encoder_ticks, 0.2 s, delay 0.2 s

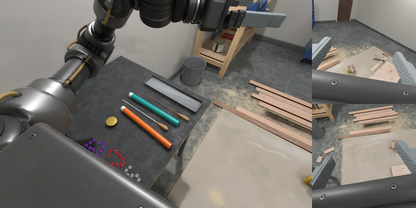R joints 52 123 -8 140 -63 8 -38, 353 -503 502, 82 -12 -56, -11 -99 7, 110. L joints 77 28 -33 126 -61 -20 -69, 512 13 532, 47 -88 -7, -88 -47 4, 110. Torso joints 790. Base. Head 29 51. Camera 117 36 641, 56 30 -77, 48 -88 0
2641,3450,1960,3641,1332,2143,1613,110,2918,2366,1676,3483,1359,1822,1266,110,790,0,0,2048,2373,2625

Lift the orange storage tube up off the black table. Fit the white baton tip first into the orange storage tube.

2653,3429,1933,3638,1332,2140,1611,96,2898,2378,1679,3491,1365,1815,1259,98,790,0,0,2047,2373,2625
